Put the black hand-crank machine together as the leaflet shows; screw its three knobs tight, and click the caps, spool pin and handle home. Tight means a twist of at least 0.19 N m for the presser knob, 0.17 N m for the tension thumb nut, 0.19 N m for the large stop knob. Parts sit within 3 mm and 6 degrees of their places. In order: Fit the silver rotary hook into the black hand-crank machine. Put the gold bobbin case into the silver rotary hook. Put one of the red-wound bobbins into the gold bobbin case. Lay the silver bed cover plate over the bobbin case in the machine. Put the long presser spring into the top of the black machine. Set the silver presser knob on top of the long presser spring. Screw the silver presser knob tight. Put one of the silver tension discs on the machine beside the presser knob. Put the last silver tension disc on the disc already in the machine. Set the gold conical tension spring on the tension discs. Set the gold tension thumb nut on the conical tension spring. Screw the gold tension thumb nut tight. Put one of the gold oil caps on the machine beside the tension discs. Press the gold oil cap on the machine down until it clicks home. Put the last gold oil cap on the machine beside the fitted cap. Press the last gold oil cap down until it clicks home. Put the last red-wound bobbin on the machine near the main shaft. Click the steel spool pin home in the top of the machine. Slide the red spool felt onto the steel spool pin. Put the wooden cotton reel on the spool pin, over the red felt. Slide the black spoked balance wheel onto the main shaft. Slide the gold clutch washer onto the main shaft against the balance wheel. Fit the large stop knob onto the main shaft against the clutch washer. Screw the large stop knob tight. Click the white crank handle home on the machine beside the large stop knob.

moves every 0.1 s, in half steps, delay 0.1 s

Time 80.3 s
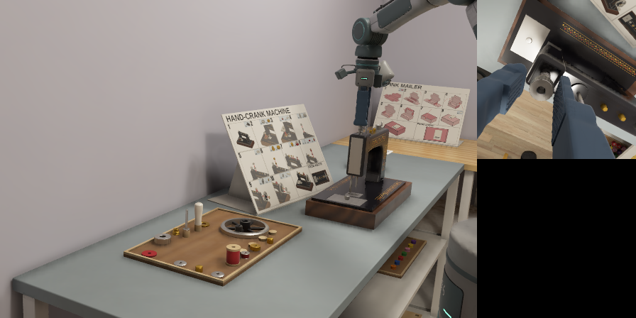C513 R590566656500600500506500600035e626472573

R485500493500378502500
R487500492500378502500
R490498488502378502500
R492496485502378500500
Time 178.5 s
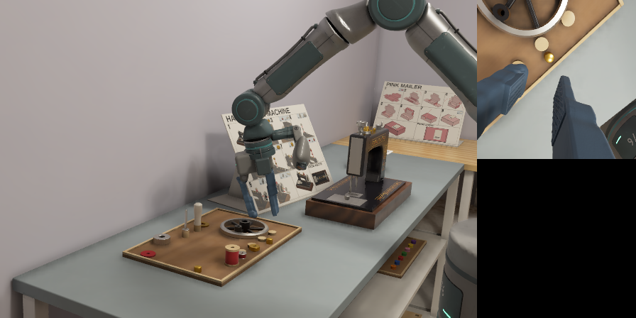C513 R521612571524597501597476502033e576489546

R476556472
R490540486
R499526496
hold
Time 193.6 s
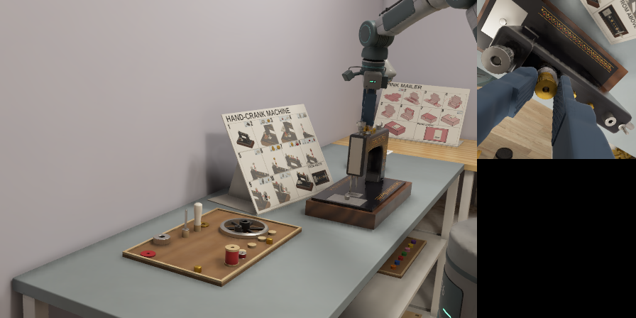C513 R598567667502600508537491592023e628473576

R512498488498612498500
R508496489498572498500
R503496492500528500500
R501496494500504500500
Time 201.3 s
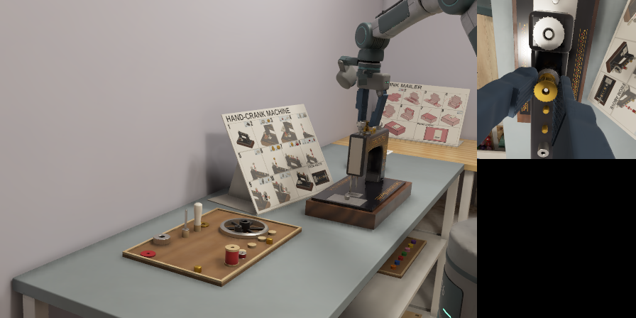C513 R595569666500600500435499576023e627476580

R505496497498540500500
R505496497500538500500
R505496497500538498500
R507496497500558498500
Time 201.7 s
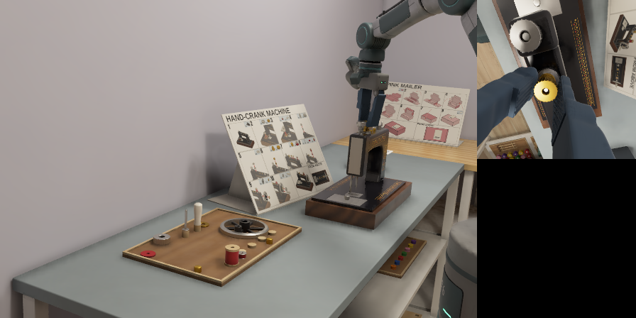C513 R596569667500600500460500592023e627476581

R511496496500588500500
R511496496500610500500
R513496494498616500500
R512496492498616498500
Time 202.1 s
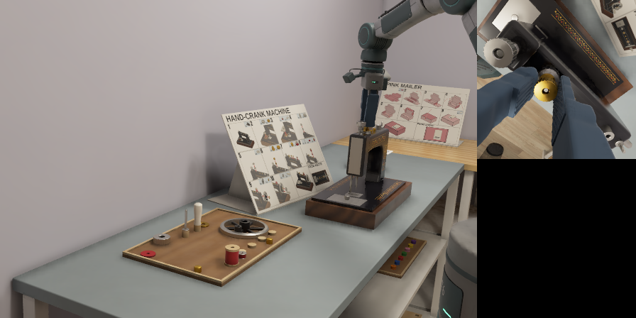C513 R598569667500600500524500597023e628476580

R510496489498616498500
R508496489500586500500
R505496493500542500500
hold
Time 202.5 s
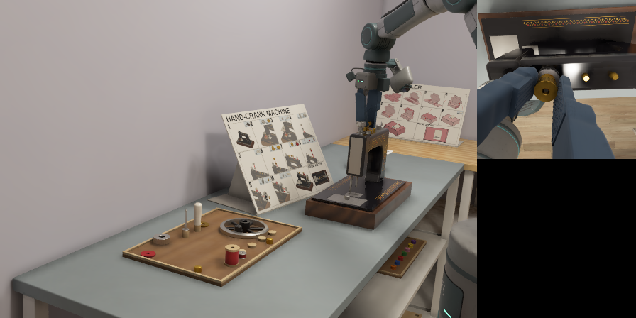C513 R599569666500600501581500559023e628475579

hold
R501496496500498500511
hold
hold
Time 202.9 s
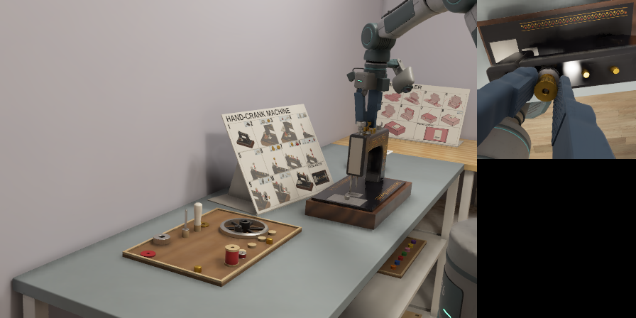C513 R599569666500600500582500558026e628475579

hold
R501496496
R502496498500486500500
R502496502500462500500
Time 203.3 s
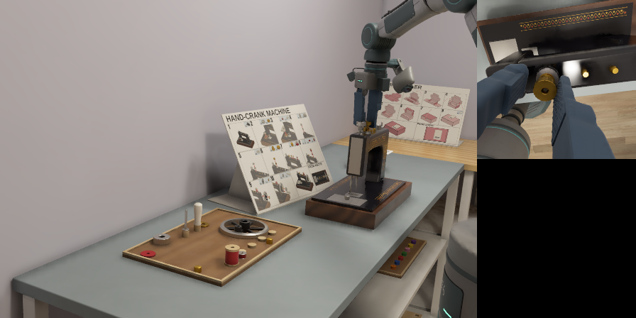C513 R599569666500600501580500560033e628475580

R499498504498430502500
R495498505500400502500
R489498506502384502500
R485498504502378500500
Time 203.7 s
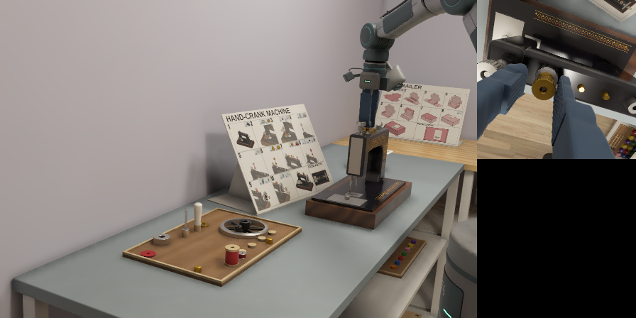C513 R598569667500600500527500596034e627477581

R486498498500378500500
R487498494500378502500
R488496490500378502500
R488496488502378502500
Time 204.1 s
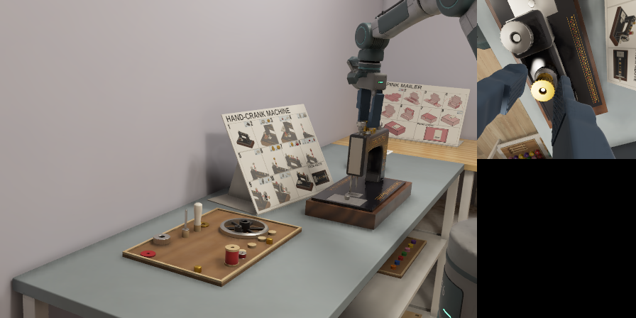C513 R595569667500600499452500588034e626477582

R490498484502380502500
R495498483500380502500
R499496484500378500500
R501496482500378500500
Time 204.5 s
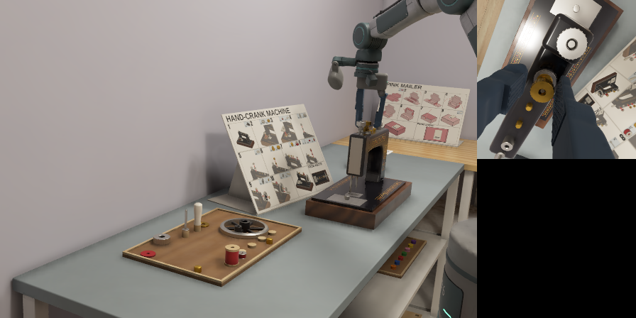C513 R593569664500600500400500508034e626476579

R505496481500378502500
R509496483500380502500
R512498486500380502500
R512498488500378502500
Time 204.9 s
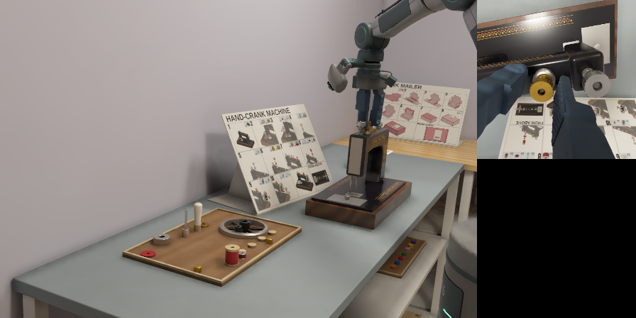C513 R594569661500600500431500428034e627474577

R516498490500378500500
R517496493500378500500
R519496497500380500500
R518496499500380500500
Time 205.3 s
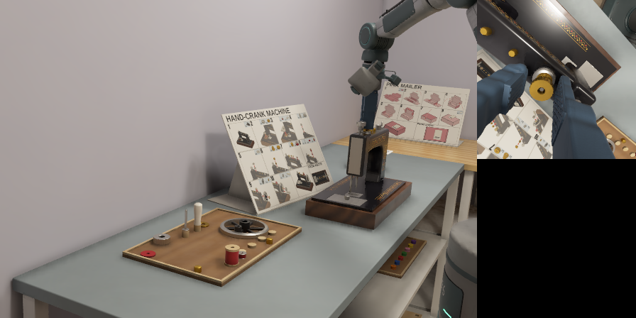C513 R597569660500600500512500401034e628473576

R516498503500378500500
R513498506500378500500
R512498510500378500500
R510496512500380500500
